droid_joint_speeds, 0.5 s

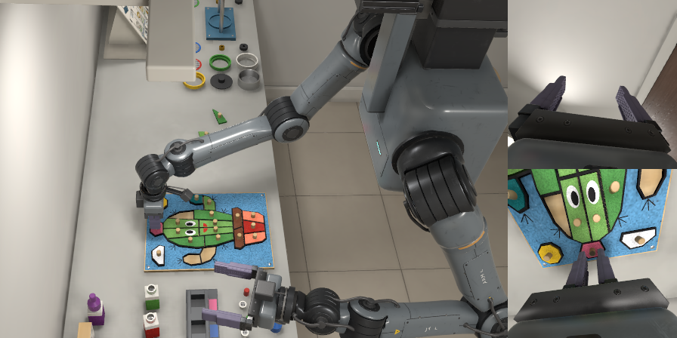R joints 28 -4 -12 52 -12 -79 24, 563 -126 49, 0 0 -100, 0 100 0, 21. L joints -36 14 22 137 -25 -7 29, 428 296 399, 97 -26 -3, 26 97 0, 94. Torso joints 573. Base. Camera 486 907 1470, -11 -65 -75, -99 8 8

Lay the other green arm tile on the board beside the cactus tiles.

[-0.30, 0.14, 0.31, 0.55, -0.32, -0.25, -0.27, 0.78, 0.00, 0.00, 0.00, 0.00, 0.00, 0.00, 0.00, 0.00, 0.000, 0.000, 0.000, 0.000]
